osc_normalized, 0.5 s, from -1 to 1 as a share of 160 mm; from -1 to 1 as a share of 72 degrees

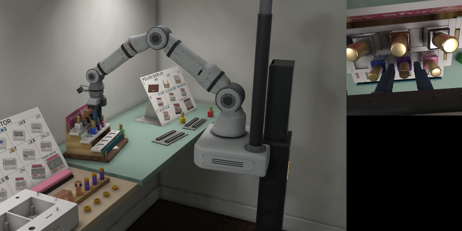R 702 4 145, 0 0 -100, 7 -100 0, 34. Camera -242 1734 807, 29 -90 -31, -95 -31 1

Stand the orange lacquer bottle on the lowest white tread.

[0.000, -0.008, 0.100, 0.000, 0.000, 0.000, 0.38]
